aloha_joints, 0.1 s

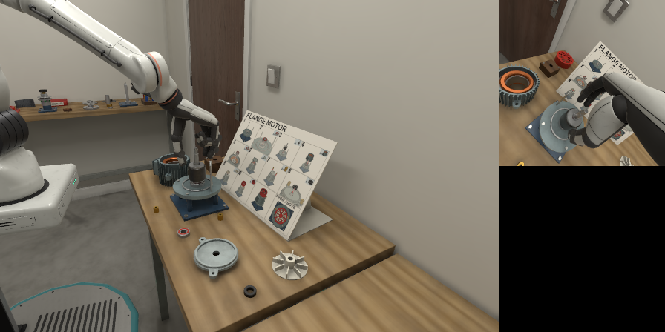R joints 19 3 120 34 43 -89, 574 -59 174, 1 0 -100, 90 44 1, 72, tips 22 20 177, 34 113 178, 9 113 178, -14 57 94, -31 55 85. Torso joints 504. Base. Camera 459 -889 512, 30 86 -41, 95 -32 3
[0.330, 0.051, 2.097, 0.592, 0.754, -1.545, 0.53, 0.022, 0.020, 0.177, 0.034, 0.113, 0.178, 0.009, 0.113, 0.178, -0.014, 0.057, 0.094, -0.031, 0.055, 0.085, 0.504, 0.000, 0.000, 0.000]

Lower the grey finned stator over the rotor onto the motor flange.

[0.329, 0.011, 2.053, 0.498, 0.828, -1.471, 0.53, 0.022, 0.019, 0.177, 0.034, 0.113, 0.178, 0.009, 0.113, 0.178, -0.014, 0.057, 0.093, -0.030, 0.056, 0.085, 0.504, 0.000, 0.000, 0.000]
